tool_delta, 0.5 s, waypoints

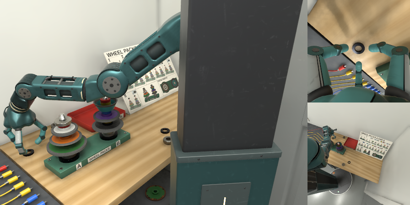R -449 513 766, 0 100 0, 95 0 -30, 56, tips 0 -37 143, 31 18 142, -31 18 142. Base. Camera 541, 0 41 91, 100 1 0

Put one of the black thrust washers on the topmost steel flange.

R500500529500500500487t500505493i493496494m507496494 B500500500
